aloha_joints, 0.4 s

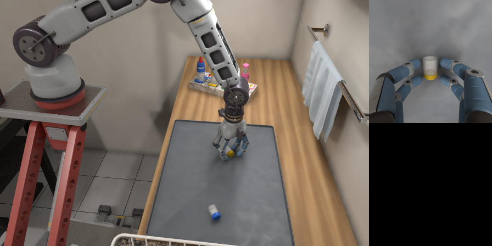R joints 88 59 94 1 27 -34, 207 -593 22, 0 0 -100, 58 -81 1, 35, tips 18 -26 147, 18 26 147, -18 26 146, -18 -25 147. Torso joints 562. Base. Camera -582 -596 739, 78 17 -60, 20 -98 -1
[1.530, 1.027, 1.636, 0.010, 0.475, -0.587, 0.28, 0.018, -0.026, 0.147, 0.018, 0.026, 0.147, -0.018, 0.026, 0.146, -0.018, -0.025, 0.147, 0.562, 0.000, 0.000, 0.000]

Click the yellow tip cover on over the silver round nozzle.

[1.530, 1.027, 1.636, 0.009, 0.475, -0.587, 0.17, 0.018, -0.017, 0.147, 0.018, 0.018, 0.147, -0.018, 0.018, 0.146, -0.018, -0.018, 0.147, 0.562, 0.000, 0.000, 0.000]
